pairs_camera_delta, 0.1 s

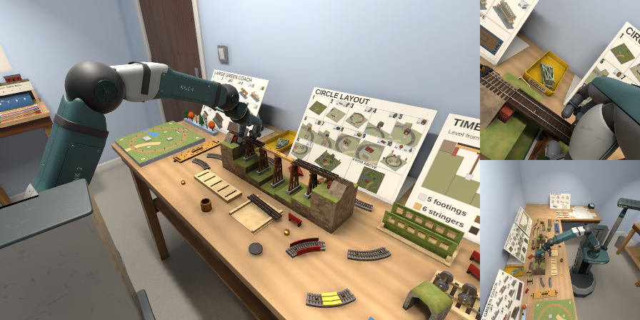R 36 -64 952, -2 81 59, 78 -36 51, 23, tips 17 20 107, 17 73 107, 7 43 69. Base. Camera 562, -7 -86 -51

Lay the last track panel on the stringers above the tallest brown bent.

position x=+0 y=-1 z=+0 grip=-1 thumb thumb_x=+0 thumb_y=+1 thumb_z=+0 index index_x=+0 index_y=+0 index_z=+0 middle middle_x=+0 middle_y=+0 middle_z=+5
